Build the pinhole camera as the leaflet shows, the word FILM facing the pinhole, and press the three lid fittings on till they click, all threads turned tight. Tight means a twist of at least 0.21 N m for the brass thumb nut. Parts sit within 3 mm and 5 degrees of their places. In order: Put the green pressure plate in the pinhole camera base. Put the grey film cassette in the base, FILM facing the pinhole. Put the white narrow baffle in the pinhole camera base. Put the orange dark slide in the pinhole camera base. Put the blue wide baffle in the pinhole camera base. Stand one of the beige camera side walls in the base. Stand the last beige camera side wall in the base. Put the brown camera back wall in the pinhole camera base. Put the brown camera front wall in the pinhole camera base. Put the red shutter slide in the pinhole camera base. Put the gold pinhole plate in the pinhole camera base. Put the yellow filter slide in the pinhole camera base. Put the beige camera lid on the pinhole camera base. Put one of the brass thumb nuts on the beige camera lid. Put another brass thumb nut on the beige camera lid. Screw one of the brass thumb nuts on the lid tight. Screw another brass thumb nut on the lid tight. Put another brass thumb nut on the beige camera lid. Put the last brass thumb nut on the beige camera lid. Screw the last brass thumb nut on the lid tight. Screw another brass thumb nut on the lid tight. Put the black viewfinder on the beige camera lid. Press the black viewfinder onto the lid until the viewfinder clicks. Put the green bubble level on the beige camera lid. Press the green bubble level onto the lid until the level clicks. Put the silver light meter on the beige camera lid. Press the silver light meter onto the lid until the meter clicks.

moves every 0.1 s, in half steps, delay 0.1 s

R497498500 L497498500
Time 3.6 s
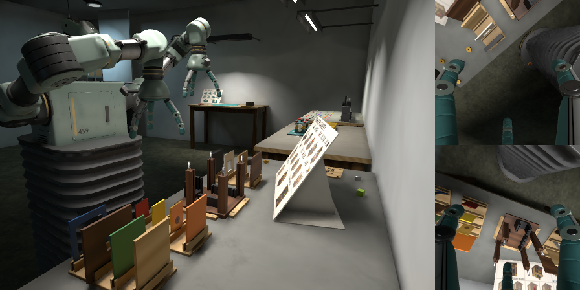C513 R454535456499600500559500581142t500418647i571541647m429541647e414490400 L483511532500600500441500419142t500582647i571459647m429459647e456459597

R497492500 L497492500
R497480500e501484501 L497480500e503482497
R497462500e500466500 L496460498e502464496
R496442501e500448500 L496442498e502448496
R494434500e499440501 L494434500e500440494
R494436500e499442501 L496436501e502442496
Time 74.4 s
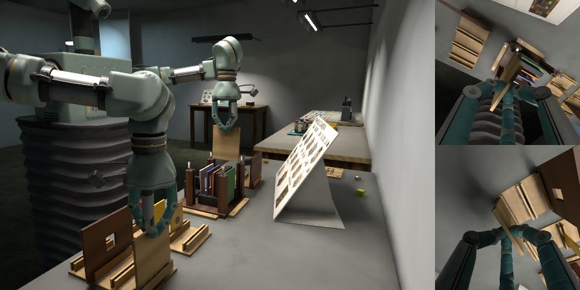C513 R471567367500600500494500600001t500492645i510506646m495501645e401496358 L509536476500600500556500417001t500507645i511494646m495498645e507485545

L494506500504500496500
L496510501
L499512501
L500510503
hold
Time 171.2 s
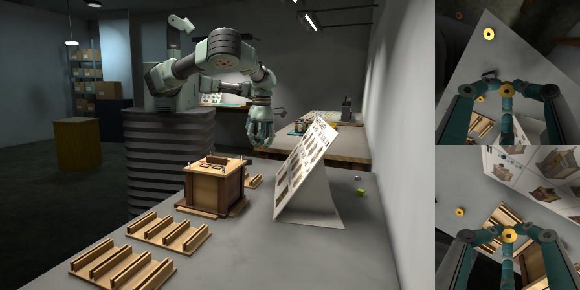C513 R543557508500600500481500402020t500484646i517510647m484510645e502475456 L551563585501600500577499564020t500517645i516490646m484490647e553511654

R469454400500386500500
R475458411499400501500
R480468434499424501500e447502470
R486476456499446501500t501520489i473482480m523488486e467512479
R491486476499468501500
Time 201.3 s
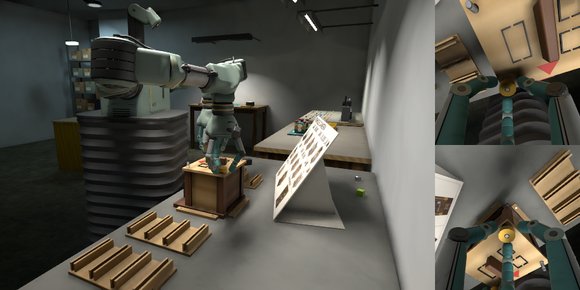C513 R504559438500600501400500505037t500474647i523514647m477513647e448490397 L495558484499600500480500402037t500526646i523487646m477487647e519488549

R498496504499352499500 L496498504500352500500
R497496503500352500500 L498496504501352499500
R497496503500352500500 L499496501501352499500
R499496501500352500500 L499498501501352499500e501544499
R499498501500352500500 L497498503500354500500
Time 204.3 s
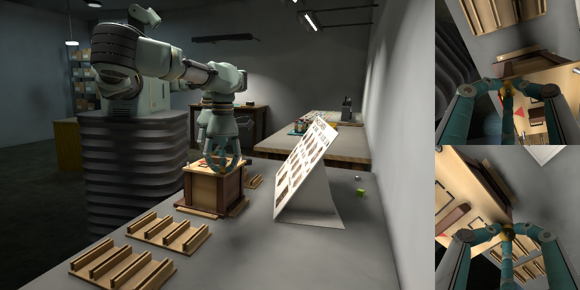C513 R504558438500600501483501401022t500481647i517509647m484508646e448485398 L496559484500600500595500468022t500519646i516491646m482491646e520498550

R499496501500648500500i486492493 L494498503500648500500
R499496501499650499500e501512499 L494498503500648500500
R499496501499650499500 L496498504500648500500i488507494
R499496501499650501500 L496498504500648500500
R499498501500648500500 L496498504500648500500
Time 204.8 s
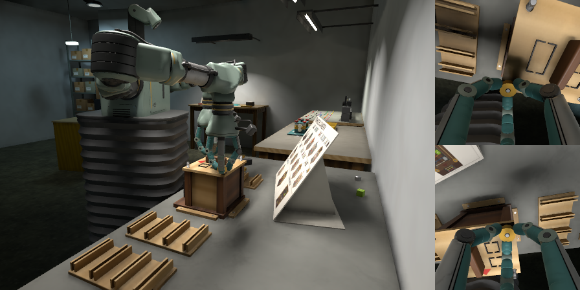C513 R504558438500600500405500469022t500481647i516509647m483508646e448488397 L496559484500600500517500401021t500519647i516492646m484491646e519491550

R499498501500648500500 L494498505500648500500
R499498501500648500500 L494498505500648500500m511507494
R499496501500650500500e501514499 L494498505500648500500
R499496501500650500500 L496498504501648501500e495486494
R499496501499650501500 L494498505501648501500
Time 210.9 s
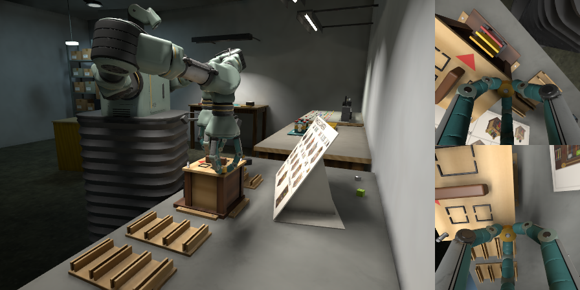C513 R504559438500600500538501407020t500482646i517508646m485509646e448483399 L495559484500600500428500569020t500516645i518491647m485490646e516479548

R499496501500646500500
R499496501500646500500i465484473
R499496501500644500500
R499496501500644500500e501510499
R497496500500644500500 Li471515481
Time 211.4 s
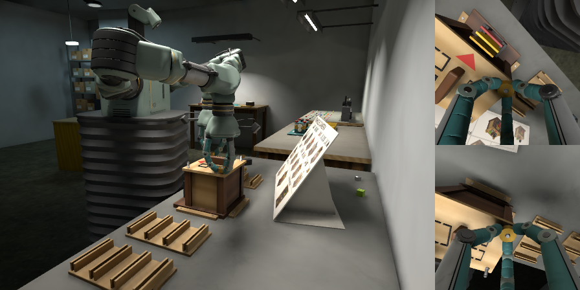C513 R504559438500600501438501422020t500482646i516508646m485509646e448487398 L495559484500600500428500569020t500516645i518491647m485490646e516479548

R496494501499646501500
R496496501499646501500
R497496503499646501500
R497496503500644500500
R497496503500644500500
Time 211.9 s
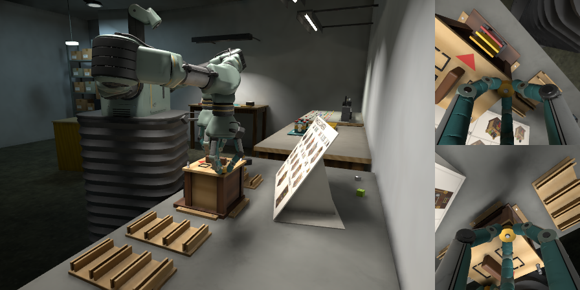C513 R505559438500600500401500516020t500482646i516508646m485509646e448490397 L495559484500600500428500569020t500516645i518491647m485490646e516479548

R497494503500644500500t500526485i468486477m529480477
R497494503500634500500t500521489i473490484m524483483
R497494503500594500500e504504502
hold
Rt500522488i471489482m525481481
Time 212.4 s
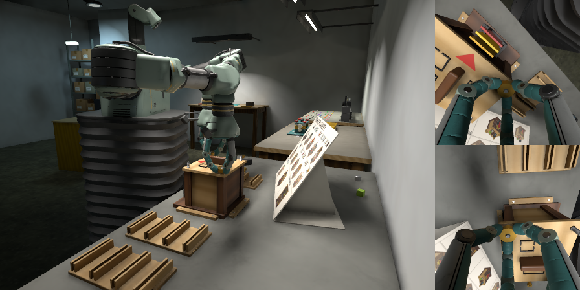C513 R504559438500600500452500588020t500482646i516508646m485509646e447494397 L495559484500600500428500569020t500516645i517491647m485490646e516479548

R497496503t500525486i468487478m528479477 Lt501482490i471514481
Rt500527484i465486475m531478474
Rt500529483i464485473m532477472
hold
R497494503500502500500 L497494503
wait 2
R496494504500542500500 L497494503500526500500
R496494504500576500500 L498494504500552500500
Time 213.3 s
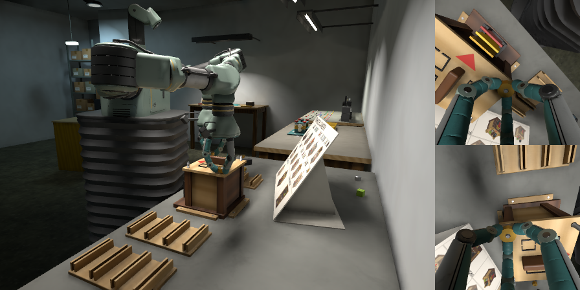C513 R504559438500600501455500589020t500483646i516508646m485509646e447493397 L495559484500600500428500569020t500516645i517491647m485490646e516479548

R496494504500574500500 L498494504500574500500
R497494503500544500500t500528483i463487473m532476472 L496494504500576500500
Ri462489473m530474472 L496494504500554500500t501483491i470514481m526512484
Rm530472471
L497494503500508500500t501480489i467517477m530513480
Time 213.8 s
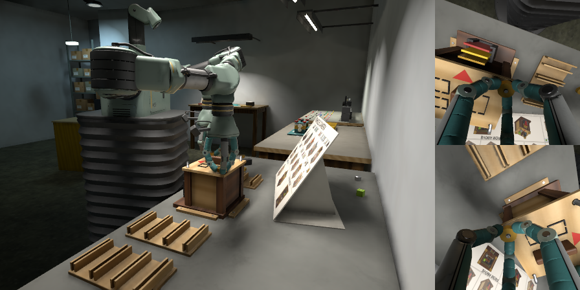C513 R504559438500600501489499599019t500484646i517506646m486512646e447495397 L495559484500600500465500594020t500516645i517490647m484491647e516477548

Ri461491473m529472472 L497494503500502500500t501483490i471516480m527511483
Lt501483490
hold
Ri460492473m529471472 Lt501487493i477512486m521509488
Lt500495498i492504496m508503497
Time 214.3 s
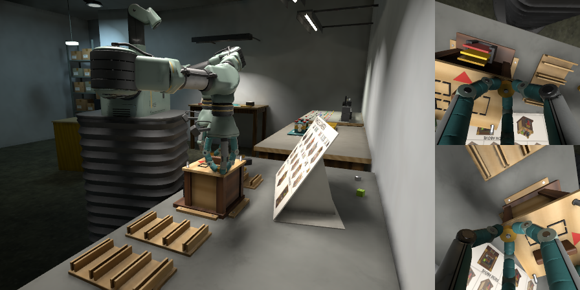C513 R504559438500600501489499599019t500484646i517507646m486512646e447495397 L495559484500600500467500594020t500516645i517490647m484491647e515477548

Lt500501500i501500500m499500500
R498494504t501527484i461492473m529470471 Lt500502500i502499500m499499500
Lt500503500i502499500m498499500
Lt500504499i503498499m498498499
Lt500507500i504498500m495497499
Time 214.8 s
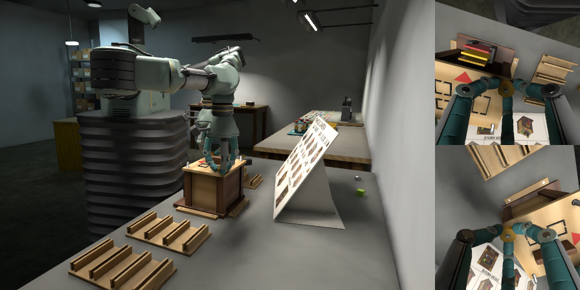C513 R504559438500600501489499599019t500484646i516508646m485511646e447495397 L495559484500600500467500594026t500519646i519488647m481489647e515477548

Rt501527484i461493473 Lt500506501m495497499
Lm497498500
hold
Lt500501500i501500500
hold
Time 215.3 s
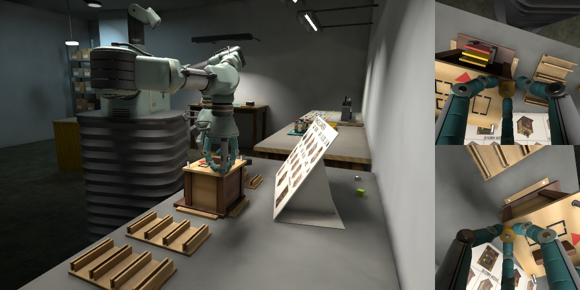C513 R504559438500600501489499599019t500484646i516508646m484510646e447495397 L495558484500600500467500594037t500526647i522487647m476486647e515477548

hold
Rt501526484i461493473m530470470
L497498503500492500500
L497498503500450500500
L497498503500404500500
L498498504500366500500
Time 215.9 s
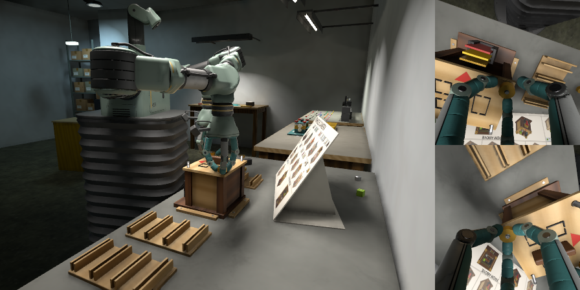C513 R504559438500600501489499599020t500483646i515509646m484509646e447495397 L495559484500600500465499594037t500526646i523487647m476486647e515477548

Rt501526484i462493474 L500496503499352499500e507522502
L500496503501348499500
L498498504501348499500
L497498503500348500500
L497498503499348499500
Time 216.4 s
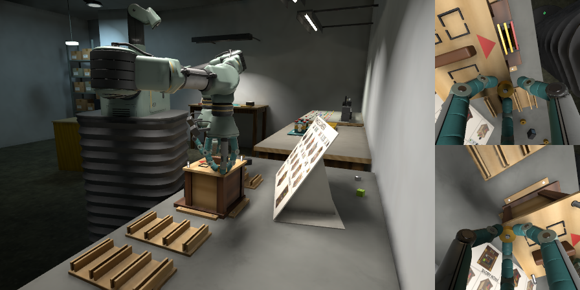C513 R504559438500600501489499599020t500483646i515509646m483509646e447495397 L495559484499600501401499513037t500526646i523487647m476486647e517480548

L497498503500348500500
L498498504500348500500e507532502
L500496503500348500500
L498498504501348499500
L497496503501350499500
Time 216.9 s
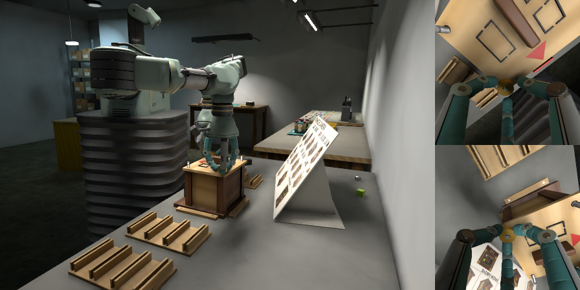C513 R504559438500600501489499599020t500483646i515509646m483509646e447495397 L495559484499600500444500417037t500526646i523487647m476486647e518485549

L497498503501350499500
L497496503500348500500e504538499
Ri463494475 L500498503500356500500t500496500i496502500m504502500
L498498504500394500500i495503500m504503500
L498498504500440500500t500496500m504503500
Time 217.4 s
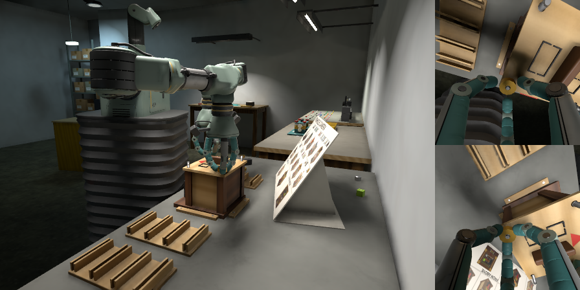C513 R504559438500600501489499599020t500483646i515509646m483509646e447495397 L495558484499600500549500413036t500526646i523487647m477487647e519492550

Lt500501500i495503500m505503500
Lt500501500i495503500m505502500
Li495503500m505502500
Li499501500m505503500
Rt500526485m532472469 Lm505503500
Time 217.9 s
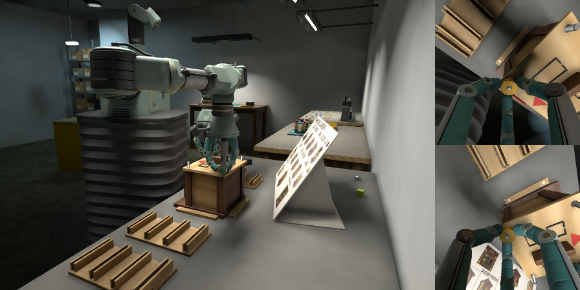C513 R504559438500600501489499599020t500483646i515510646m483509646e447495397 L495559484499600500570501429026t500525647i516491647m484490647e520494550

L499498501i506497499m493497500
Lt500506499i512493498m486492499
Lt500507500m485492499
Lt500505500i506496500m492495500
Lt500501500m498499500
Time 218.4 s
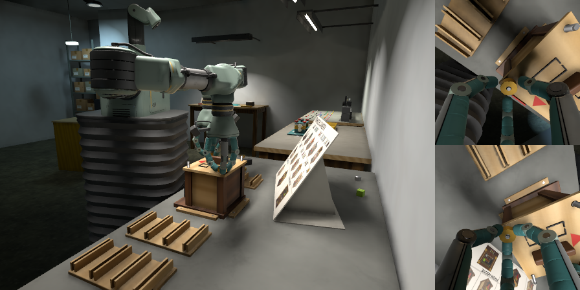C513 R504559438500600501489499599020t500484646i515510646m483509646e447495397 L495559484499600500570501428041t500529646i525486646m476486646e520494550

Lt500499500
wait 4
L501498501500500497500
L506498500
hold
Rt500525485i464494476
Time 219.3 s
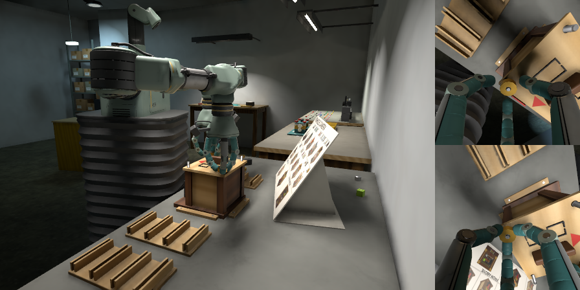C513 R504559438500600501489499599020t500483646i515510646m483509646e447495397 L496559484500600500570500428045t500530646i527485647m474485646e520493550

hold
hold
Lt500495500i496503500m504502500
Rm533473468
Lt500495500i496503500m504502500
Lt500495500i496502500m504502500
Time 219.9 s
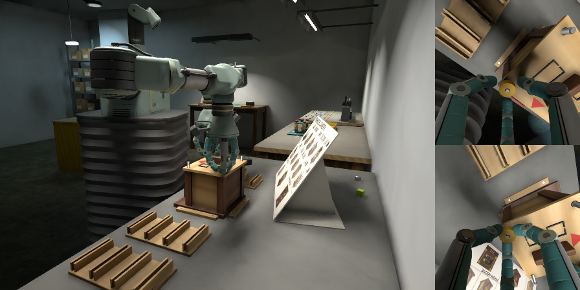C513 R504559438500600501489499599020t500483646i515510646m483509646e447495397 L496559484500600500570500428037t500526646i524487647m477486646e519493550

Lt500495500i496502500m504502500
Lt500495500i496502500m504502500
L498498504t500495500i496502500m504503500
Lt500495500i496502500m504503500
Lt500501500i495502500m504503500
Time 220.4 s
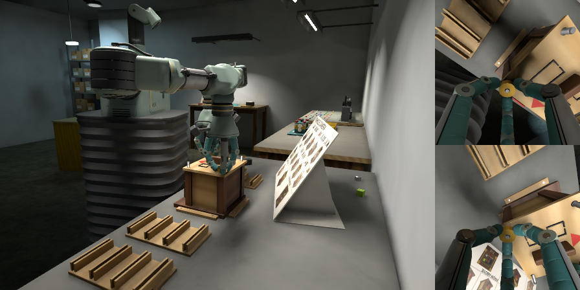C513 R504559438500600501489499599020t500483646i515510646m483509646e447495397 L496559484501600500570500428025t500519647i519489647m482489647e519493550

Lt500495498i494504497m506503497
Lt500483491i480511488m519511488
Rt500524486i464495477 Lt500473484i470517477m530517477
Lt500471482i467519474m533519474
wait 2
Li467517475
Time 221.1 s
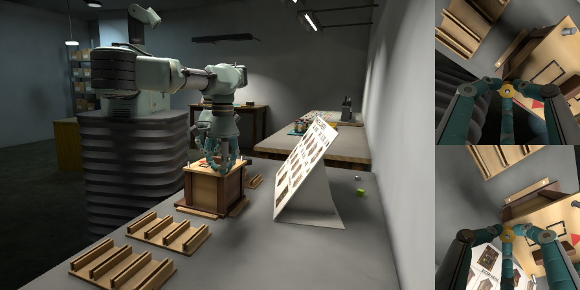C513 R504559438500600501489499599020t500483646i515510646m483509646e447495397 L496559484500600500570500428020t500517646i516493645m484490646e520493550

Li467516475m532520474
L497494503500514500500
L497494503500538500500
L497494503500562500500
L497496503500574500500
L497496503500564500500
L497496503500540500500
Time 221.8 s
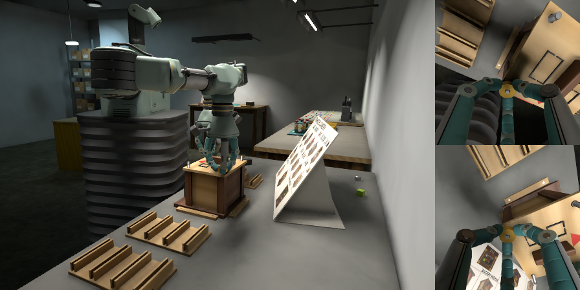C513 R504559438500600501489499599020t500483646i515510646m483509646e447495397 L496559484500600500547500412019t500517646i515492645m483491646e519491550

hold
hold
hold
Rt499524487i465494478 L497494503500526500500
L497494503500552500500
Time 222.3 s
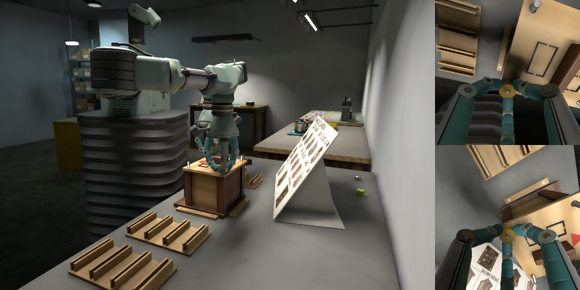C513 R504559438500600501489499599020t500483646i515510646m483509646e447495397 L496559484500600500530500405019t500517646i515492645m483491646e519490549

Rt499524487m534474467 L497494503500574500500
L497496506500576500500
L497496506500554500500
hold
L497494506500508500500
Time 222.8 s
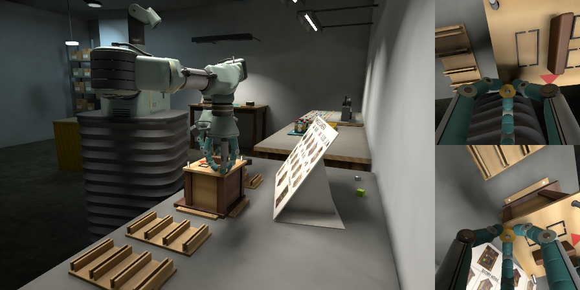C513 R504559438500600501489499599020t500484646i515510646m483510646e447495397 L496559484500600500487500401019t500517646i515492645m483491646e518487549

hold
hold
L498496504500526500500
L498496504500552500500i468516476
L498494504500572500500
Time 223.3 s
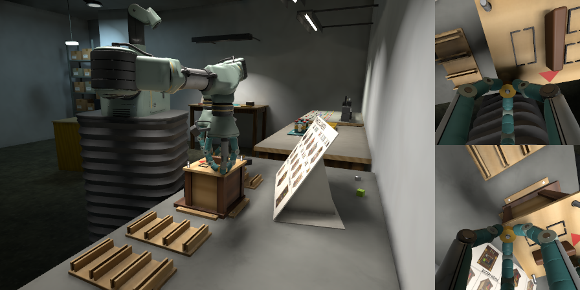C513 R504559438500600501489499599020t500484646i515510646m483510646e447495397 L496559484500600500481500402019t500517646i515492645m483491646e518487549

L498494504500574500500e499496499
L497494506500554500500
hold
Rt499523487i465495479
hold
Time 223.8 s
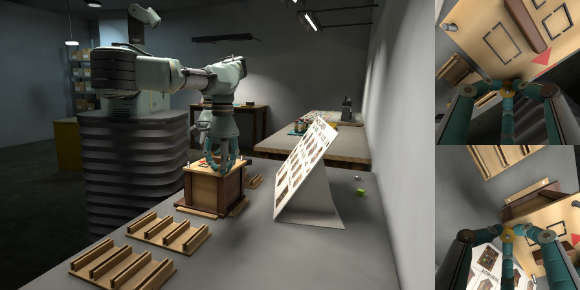C513 R504559438500600501489499599020t500484646i515510646m483510646e447495397 L496559484500600500441500419019t500517646i515492645m483491646e518485549

hold
L498494504500524500500
L500494506500550500500
L500494506500572500500
L500494506500574500500
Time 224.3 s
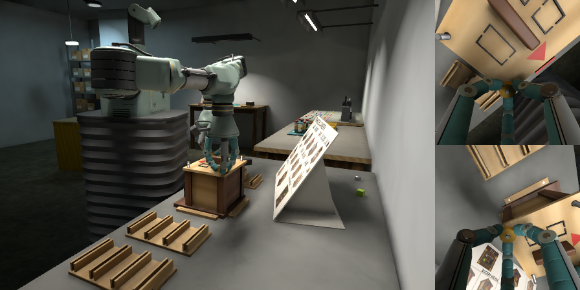C513 R504559438500600501489499599020t500484646i515510646m483510646e447495397 L496559483500600500428500431019t500517646i515492645m483491646e518485549

Rt499523487 L498496507500554500500
Rt499523487
Rt499523487 L498494507
Rt499523487
Rt499523487
